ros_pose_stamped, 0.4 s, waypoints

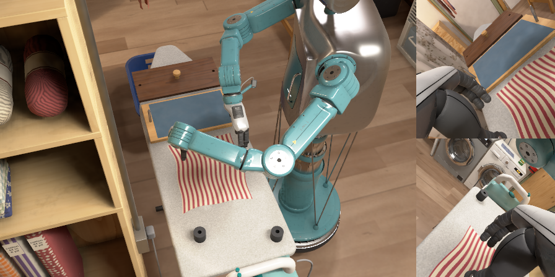R 326 231 1025, 0 0 -100, -19 98 0, 51, tips 15 14 124, 21 80 125, 4 80 125. L 525 276 1023, 0 0 -100, -29 96 0, 50, tips 15 -14 124, 21 -80 125, 4 -80 125. Base. Camera 439 1228 2224, 0 -64 -77, -100 1 -1
right_pose: {position: {x: 0.3258, y: 0.2306, z: 1.0245}, orientation: {x: -0.098, y: 0.995, z: -0.002, w: 0.000}}
right_gripper: {position: 0.0506}
right_thumb: {thumb_x: 0.0152, thumb_y: 0.0142, thumb_z: 0.1242}
right_index: {index_x: 0.0211, index_y: 0.0795, index_z: 0.1252}
right_middle: {middle_x: 0.0042, middle_y: 0.0802, middle_z: 0.1253}
left_pose: {position: {x: 0.5254, y: 0.2758, z: 1.0234}, orientation: {x: -0.148, y: 0.989, z: 0.000, w: 0.001}}
left_gripper: {position: 0.0505}
left_thumb: {thumb_x: 0.0153, thumb_y: -0.0143, thumb_z: 0.1242}
left_index: {index_x: 0.0211, index_y: -0.0795, index_z: 0.1252}
left_middle: {middle_x: 0.0043, middle_y: -0.0801, middle_z: 0.1253}
base: {forward: 0.0000, left: 0.0000, turn_left: 0.000}

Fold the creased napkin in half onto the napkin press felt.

right_pose: {position: {x: 0.3254, y: 0.2299, z: 0.9303}, orientation: {x: -0.098, y: 0.995, z: -0.001, w: 0.001}}
right_gripper: {position: 0.0509}
right_thumb: {thumb_x: 0.0147, thumb_y: 0.0138, thumb_z: 0.1237}
right_index: {index_x: 0.0210, index_y: 0.0796, index_z: 0.1251}
right_middle: {middle_x: 0.0042, middle_y: 0.0801, middle_z: 0.1254}
left_pose: {position: {x: 0.5251, y: 0.2759, z: 0.9301}, orientation: {x: -0.148, y: 0.989, z: 0.000, w: 0.002}}
left_gripper: {position: 0.0508}
left_thumb: {thumb_x: 0.0148, thumb_y: -0.0138, thumb_z: 0.1237}
left_index: {index_x: 0.0210, index_y: -0.0796, index_z: 0.1251}
left_middle: {middle_x: 0.0042, middle_y: -0.0800, middle_z: 0.1253}
